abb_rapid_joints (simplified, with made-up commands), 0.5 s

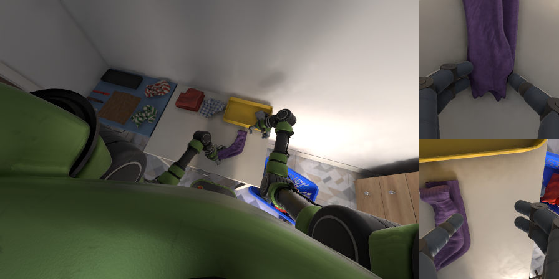R joints 1 14 82 40 -96 93, 552 -156 853, 0 0 -100, 2 -100 0, 65, tips 0 -42 145, 12 40 147, -12 40 146. L joints -15 -14 101 40 -98 41, 355 47 790, 26 -28 -93, -84 -54 -7, 47, tips 0 33 145, 12 -29 147, -12 -32 147. Torso joints 689. Base. Camera 88 18 1670, 37 12 -92, 31 -95 0
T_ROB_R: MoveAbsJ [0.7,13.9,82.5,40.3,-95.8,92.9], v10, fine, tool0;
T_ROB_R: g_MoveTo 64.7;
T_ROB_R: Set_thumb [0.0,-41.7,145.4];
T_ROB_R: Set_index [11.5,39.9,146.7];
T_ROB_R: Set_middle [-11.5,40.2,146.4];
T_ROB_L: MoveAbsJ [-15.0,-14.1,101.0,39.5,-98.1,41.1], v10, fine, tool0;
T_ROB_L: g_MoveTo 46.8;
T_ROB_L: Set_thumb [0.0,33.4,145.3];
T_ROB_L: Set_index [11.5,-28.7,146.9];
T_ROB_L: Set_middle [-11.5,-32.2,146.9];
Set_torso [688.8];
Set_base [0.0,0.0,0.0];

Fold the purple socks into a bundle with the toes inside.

T_ROB_R: MoveAbsJ [0.7,14.0,82.4,40.3,-95.8,92.9], v10, fine, tool0;
T_ROB_R: g_MoveTo 65.0;
T_ROB_R: Set_thumb [0.0,-41.3,145.3];
T_ROB_R: Set_index [11.5,39.8,146.6];
T_ROB_R: Set_middle [-11.5,40.0,146.3];
T_ROB_L: MoveAbsJ [-15.7,-14.6,101.5,38.3,-97.0,41.2], v10, fine, tool0;
T_ROB_L: g_MoveTo 29.0;
T_ROB_L: Set_thumb [0.0,26.7,145.3];
T_ROB_L: Set_index [11.5,-17.4,146.9];
T_ROB_L: Set_middle [-11.5,-21.1,146.9];
Set_base [0.0,0.1,0.0];
